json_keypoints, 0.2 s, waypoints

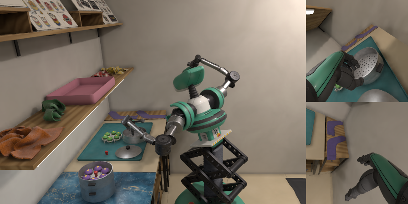R 418 -325 344, 1 0 -100, 100 0 1, 96, tips 15 -12 123, 21 106 124, 4 106 125, -13 107 122, -28 104 102. L 421 349 115, 21 -22 -95, -65 70 -31, 30, tips 15 -24 124, 21 -69 125, 4 -69 125, -13 -70 122, -27 -72 109. Base. Camera -886 1450 885, 67 -68 -31, -73 -68 -8
{"right": {"points": [417.0, -325.0, 463.6, 360.3, -325.1, 342.9, 476.3, -325.3, 344.2], "thumb": [14.9, -12.0, 123.1], "index": [21.1, 105.6, 124.2], "middle": [4.0, 106.3, 125.3], "ring": [-12.5, 106.7, 121.6], "little": [-28.2, 104.4, 102.2]}, "left": {"points": [395.8, 375.2, 229.2, 405.2, 366.1, 107.3, 437.5, 331.2, 122.6], "thumb": [15.0, -24.3, 124.4], "index": [20.9, -69.2, 125.4], "middle": [4.2, -69.3, 125.2], "ring": [-12.8, -70.1, 122.0], "little": [-27.5, -72.0, 109.2]}, "base": [0.0, 0.0, 0.000]}

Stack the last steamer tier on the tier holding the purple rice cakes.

{"right": {"points": [417.9, -325.8, 463.8, 359.8, -325.7, 343.8, 475.8, -325.8, 343.8]}, "left": {"points": [399.3, 359.9, 220.6, 409.1, 349.6, 98.9, 438.9, 313.1, 114.4], "thumb": [14.7, -25.2, 124.4], "index": [20.6, -69.6, 125.4], "middle": [4.2, -70.4, 125.2], "ring": [-12.8, -70.0, 122.0], "little": [-27.0, -72.9, 109.2]}}
